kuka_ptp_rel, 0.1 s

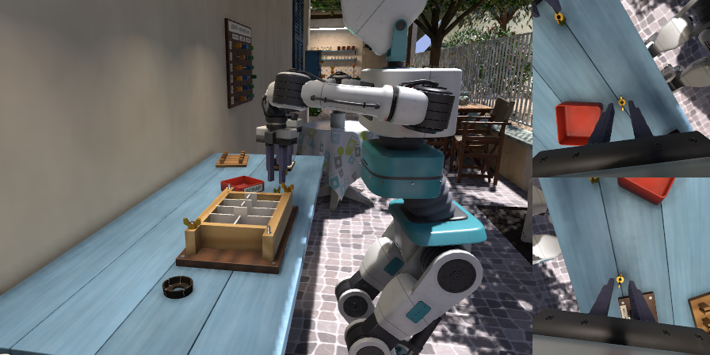R joints 106 75 -107 119 -87 86 -19, 378 -344 53, 0 0 -100, 89 -46 0, 33. L joints 98 -5 -98 81 99 -82 -37, 401 -100 53, 0 0 -100, -84 54 0, 33. Torso joints 284. Base. Camera 365 1161 403, 5 -96 -26, -100 -5 -1

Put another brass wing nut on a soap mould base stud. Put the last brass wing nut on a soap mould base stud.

R: PTP_REL {A1 -0.84, A2 -0.16, A3 -0.30, A4 0.05, A5 -0.68, A6 -0.89, A7 0.23}
L: PTP_REL {A1 -0.63, A2 -0.06, A3 -0.44, A4 0.14, A5 -0.56, A6 0.50, A7 0.21}
